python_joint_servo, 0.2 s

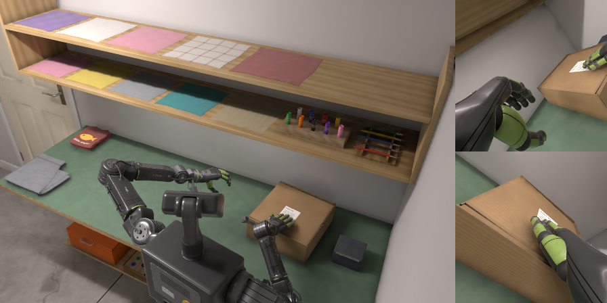R joints 34 7 -45 102 -5 -85 46, 537 -16 81, 22 1 -97, 97 1 22, 30, tips 55 104 74, 27 143 97, 5 154 101, -18 145 98, -40 123 85. L joints 132 70 -148 111 -77 2 174, 530 266 222, 41 -28 -87, -73 47 -50, 51, tips 15 -14 125, 21 -80 126, 4 -80 126, -12 -81 122, -28 -83 109. Torso joints 437. Base. Camera -555 -539 1384, 66 47 -58, 58 -81 0
right.servo_j([0.596, 0.127, -0.788, 1.779, -0.096, -1.484, 0.795])
right.gripper.move(0.030)
right.move_thumb(0.055, 0.104, 0.074)
right.move_index(0.027, 0.143, 0.097)
right.move_middle(0.005, 0.154, 0.101)
right.move_ring(-0.018, 0.145, 0.098)
right.move_little(-0.040, 0.123, 0.085)
left.servo_j([2.311, 1.215, -2.587, 1.941, -1.339, 0.038, 3.033])
left.gripper.move(0.051)
left.move_thumb(0.015, -0.014, 0.125)
left.move_index(0.021, -0.080, 0.126)
left.move_middle(0.004, -0.080, 0.126)
left.move_ring(-0.012, -0.081, 0.122)
left.move_little(-0.028, -0.083, 0.109)
torso.move(0.437)
base.move(0.000, 0.000, 0.000)

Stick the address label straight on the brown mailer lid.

right.servo_j([0.580, 0.129, -0.791, 1.805, -0.089, -1.514, 0.794])
right.gripper.move(0.015)
right.move_thumb(0.056, 0.104, 0.075)
right.move_index(0.027, 0.142, 0.099)
right.move_middle(0.005, 0.144, 0.110)
right.move_ring(-0.018, 0.144, 0.098)
left.servo_j([2.313, 1.214, -2.590, 1.941, -1.340, 0.037, 3.034])
left.gripper.move(0.052)
left.move_ring(-0.012, -0.080, 0.122)
left.move_little(-0.028, -0.082, 0.109)
